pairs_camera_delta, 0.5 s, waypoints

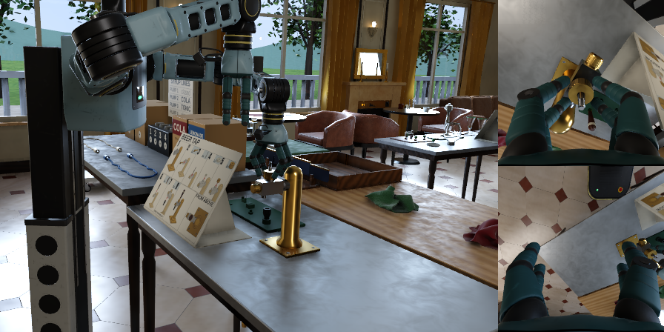R -28 -107 1047, -4 97 22, -3 -22 97, 112, tips 19 -66 131, 19 66 131, -19 66 131, -19 -66 131. L 58 15 1366, -4 97 22, -87 -14 47, 30, tips 18 24 131, 19 -23 131, -19 -24 131, -19 23 131. Base. Camera 544, 4 -98 -22

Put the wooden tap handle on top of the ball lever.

R: position x=-1 y=-1 z=+0 rotation rx=-0.1 ry=+0.0 rz=-0.1 index index_x=+0 index_y=+0 index_z=+0 | L: position x=+10 y=-55 z=+14 rotation rx=+0.3 ry=-8.9 rz=-2.1 grip=+1 thumb thumb_x=+0 thumb_y=+0 thumb_z=+0 index index_x=+0 index_y=+0 index_z=+0 middle middle_x=+0 middle_y=+0 middle_z=+0 ring ring_x=+0 ring_y=+1 ring_z=+0 | base forward=+0 left=+0 turn_left=+0.0
